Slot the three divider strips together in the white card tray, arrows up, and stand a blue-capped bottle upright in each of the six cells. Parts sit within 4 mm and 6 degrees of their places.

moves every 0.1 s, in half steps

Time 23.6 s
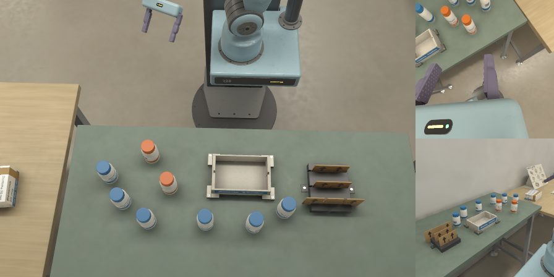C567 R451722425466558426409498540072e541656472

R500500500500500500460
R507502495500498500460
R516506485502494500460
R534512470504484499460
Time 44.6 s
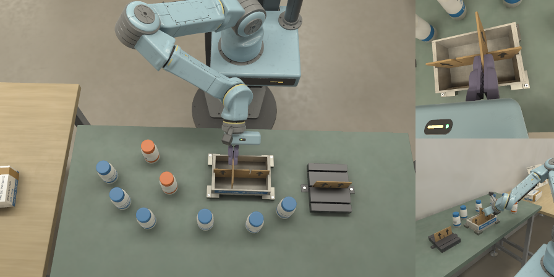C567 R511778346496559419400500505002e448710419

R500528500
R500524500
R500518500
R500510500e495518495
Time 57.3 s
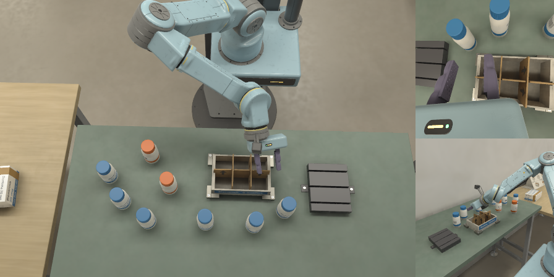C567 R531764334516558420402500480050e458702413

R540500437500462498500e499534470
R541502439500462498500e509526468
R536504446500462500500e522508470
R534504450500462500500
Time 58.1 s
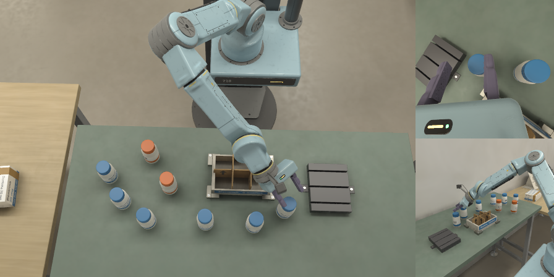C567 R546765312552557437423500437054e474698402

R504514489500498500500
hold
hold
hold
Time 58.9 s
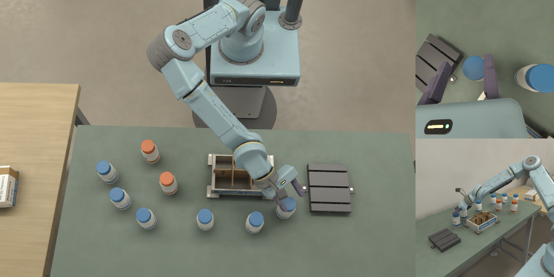C567 R547772311553557437423500436054e470708398

R500528502
R504522501500500500460
R502514502500500500460
R500506500500500500460
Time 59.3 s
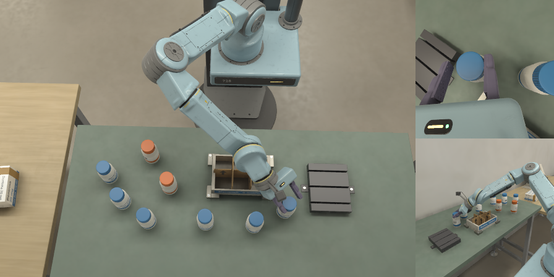C567 R547777311553557437423500436047e466715396

R500502502500500500460
R500502500500500500490
R500502500500500500490
R500502500500500500490
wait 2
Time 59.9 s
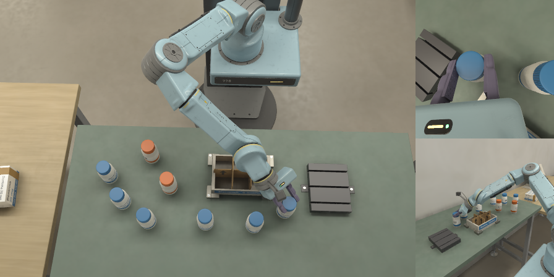C567 R547777311553557437423500436039e466716396

hold
R500490500
R500474500
R498448502
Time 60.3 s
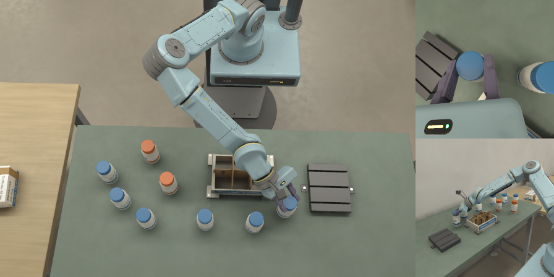C567 R547773311553557437423501436039e467712397

R497432505502500500500e556396534
R491432509e578382544
R486440514e585390547
R480444517498500500500e572410547
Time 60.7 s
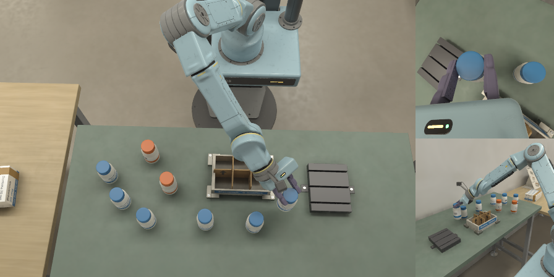C567 R545760314553557437423501436039e481690405

R469454533500498502500e549426555
R452464554500496500500e512444565
R439482564500494500500
R439496564500494500500
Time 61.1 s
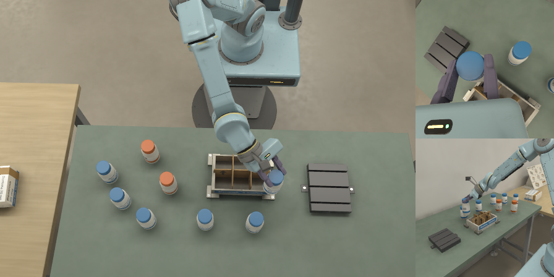C567 R536753323554557438425500434039e486677418

R455508550
R473516531500498498500
R486516514
hold
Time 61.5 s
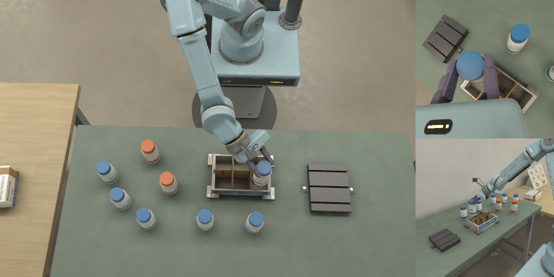C567 R529755331556556439426501433039e480677424

hold
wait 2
R500504500500500502500
R500508500
R500510500
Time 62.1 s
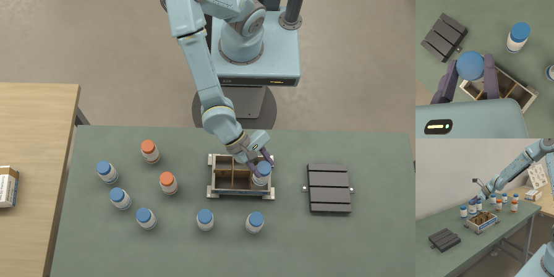C567 R529756331555557439426500433039e479677423

R500512500
R500518500
R500524500
R500536500
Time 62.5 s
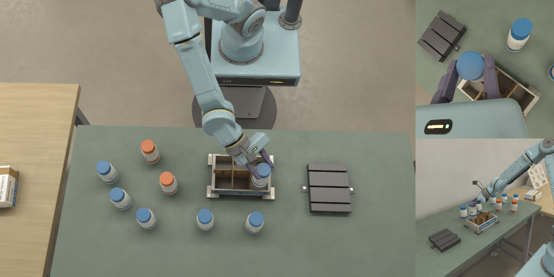C567 R529760331555557439426500433039e476681421

R500544502
R500550502e480532475
R500548502
R502540500
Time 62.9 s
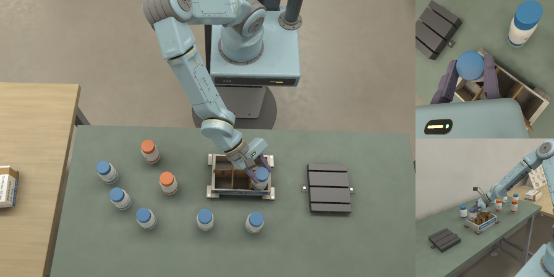C567 R529771331555557439426500433039e471688416

R498530500
R500520502
R502512502
hold
